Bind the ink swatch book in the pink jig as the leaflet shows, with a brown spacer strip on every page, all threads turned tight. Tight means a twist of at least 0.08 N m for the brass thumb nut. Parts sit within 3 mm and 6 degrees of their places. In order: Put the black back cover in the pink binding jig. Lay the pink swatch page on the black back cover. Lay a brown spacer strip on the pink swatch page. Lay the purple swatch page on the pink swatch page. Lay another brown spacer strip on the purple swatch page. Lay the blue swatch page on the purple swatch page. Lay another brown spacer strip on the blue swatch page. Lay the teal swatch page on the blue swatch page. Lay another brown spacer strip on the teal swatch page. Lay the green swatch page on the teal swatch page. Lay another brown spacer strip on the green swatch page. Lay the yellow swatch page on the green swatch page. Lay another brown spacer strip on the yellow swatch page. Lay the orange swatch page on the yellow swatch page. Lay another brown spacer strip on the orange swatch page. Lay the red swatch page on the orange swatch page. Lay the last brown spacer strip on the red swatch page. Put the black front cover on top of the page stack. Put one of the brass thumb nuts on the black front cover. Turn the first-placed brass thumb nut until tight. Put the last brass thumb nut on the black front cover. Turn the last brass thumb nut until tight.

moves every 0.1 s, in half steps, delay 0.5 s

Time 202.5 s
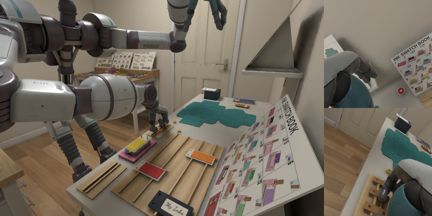C521 R500600430500600500562500578014t524533634i526579635m509554593e418522320 L546481431500600500416500554119t522514652i530370654m506370654e531491541

Rt500504499i500495500
Rt500500499i500499500
R500500500t500502498i500498498m500500499
R500498500t501504498i501496497m500500496
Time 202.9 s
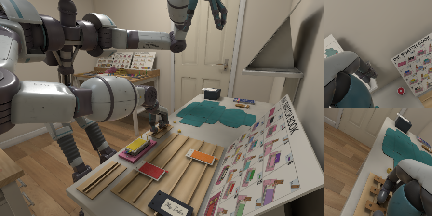C521 R500602430500600500562500578006t524537634i527573635m509554593e418523320 L546481431500600500416500554119t522514652i530370654m506370654e531491541

R500494500t501506498i501495497
R500490500m500500496
R500484500t501507498i501494498m500500496
R497466494m500500496
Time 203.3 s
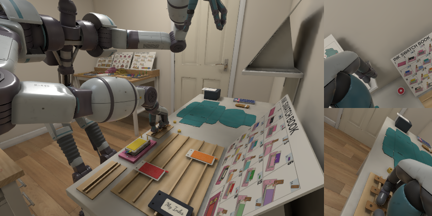C521 R500602430500600500562500578003t524539634i527569636m509554593e418523320 L546481431500600500416500554119t522514652i530370654m506370654e531491541

R494448484500498500500i501494497m500500496
R488442457e475450468
R479450430t501507497m500500496e451446457
R473470412500498502500e435456454
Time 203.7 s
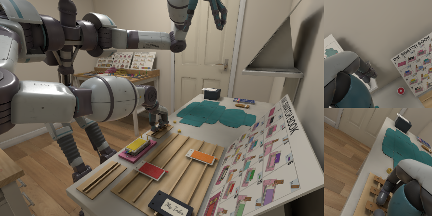C521 R500601430500600500562500578003t524539633i527569635m509555589e418523320 L546482431500600500416500554119t522514652i530370654m506370654e531491541

R471488410m500500496e432470461
R474500420e437480468
R479504434m500501498e447484475
R485508453
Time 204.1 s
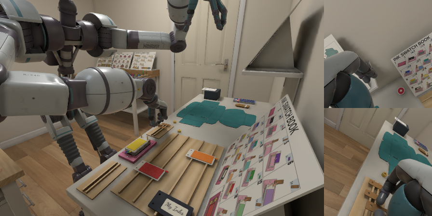C521 R498592427501600500561500579003t524539634i527569636m509555584e416517316 L547482431500600500416500554119t522514652i530370654m506370654e531491541

R491512469
R496508482
R499504490
R500502498
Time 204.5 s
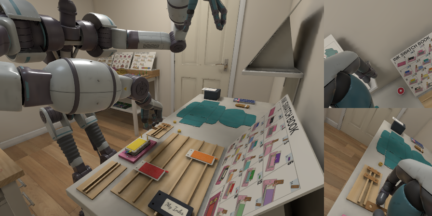C521 R493588409500600500561500579003t524539634i527569636m509555580e401509308 L546482431500600500416500554119t522514652i530370654m506370654e531491541

hold
hold
hold
R482502506496500500500
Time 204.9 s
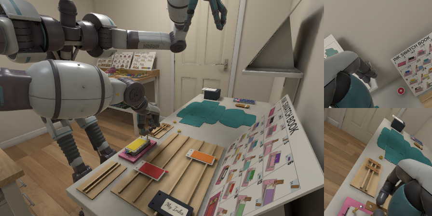C521 R490589401500600500561500579003t524539634i527569636m509556579e395509305 L546481431500600500416500554119t522514652i530370654m506370654e531491541

R469504509494502501500
R471506509494502501500
R482506506
R494506503
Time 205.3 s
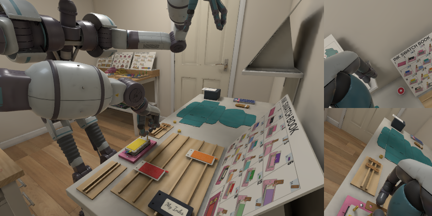C521 R490590401500600500561500579003t524539634i527569636m509556579e395509305 L546481431500600500416500554119t522514652i530370654m506370654e531491541

R500508500
R500508500
R498508500
hold
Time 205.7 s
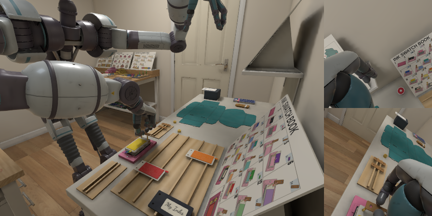C521 R485591402499600497562503579003t524539634i527569636m509556579e394509305 L546481431500600500416500554119t522514652i530370654m506370654e531491541

hold
hold
hold
R502504500500502500500
